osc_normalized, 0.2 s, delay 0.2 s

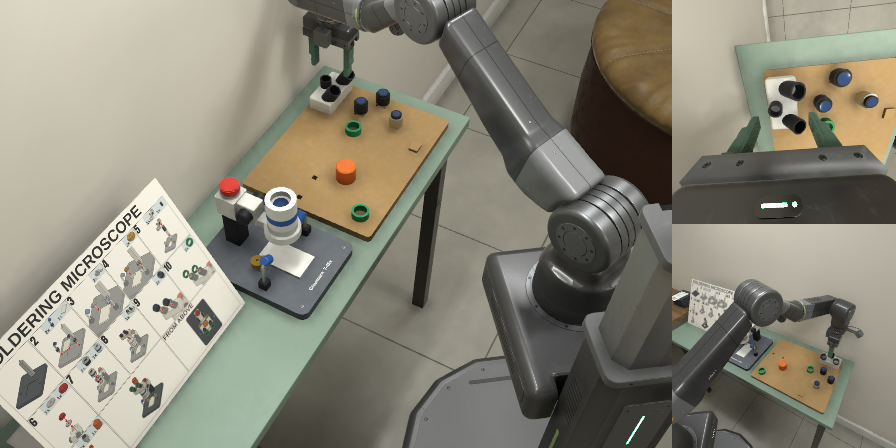R 698 343 101, 0 0 -100, -60 -80 0, 70. Base. Camera -688 505 1236, 63 -8 -77, -13 -99 -1

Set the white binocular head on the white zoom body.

[0.001, -0.001, -0.003, -0.003, -0.008, -0.005, -0.27, 0.000, 0.000, 0.000]
